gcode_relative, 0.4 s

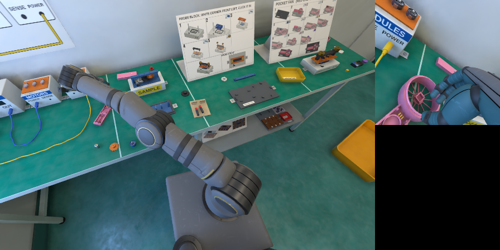R 570 387 80, 1 3 -100, 96 -27 0, 23, tips 13 21 104, 18 57 105, 3 57 105. Base. Camera 8 144 602, 52 -13 -84, -23 -97 0

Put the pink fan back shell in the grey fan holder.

G91 G1 X1.6 Y9.5 Z-10.9 A9.1 B-2.9 C-8.0 S23.2
